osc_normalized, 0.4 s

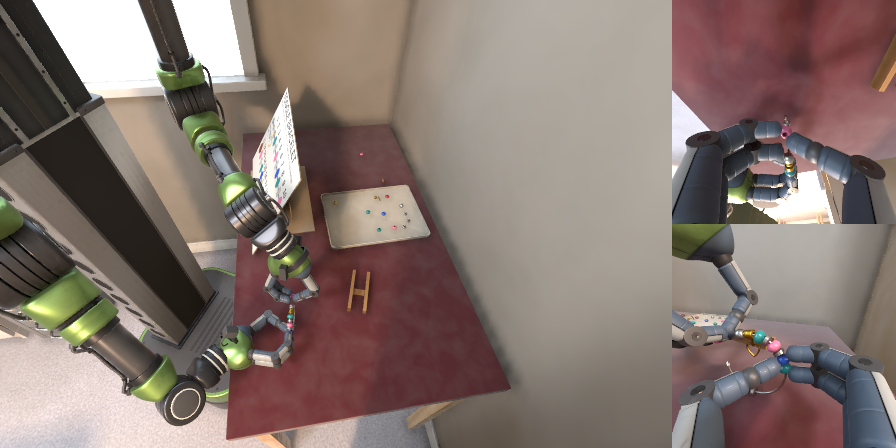R 465 -97 64, 80 60 0, 59 -79 17, 5, tips 0 -12 129, 12 11 130, -12 11 130. L 435 -32 74, 8 -25 -96, 99 14 5, 2, tips 0 11 130, 12 -11 132, -12 -7 129. Base. Camera 625 -303 732, -20 61 -77, 94 35 2

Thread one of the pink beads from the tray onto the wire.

[0.000, 0.000, 0.000, 0.000, 0.000, 0.000, 1.00, 0.000, 0.000, 0.000, 0.000, 0.000, 0.000, 0.000, 0.000, 0.000, 0.000, 0.000, 0.000, 0.000, 0.000, 0.000, 1.00, 0.000, 0.000, 0.000, 0.000, 0.000, 0.000, 0.000, 0.000, 0.000, 0.000, 0.000, 0.000]
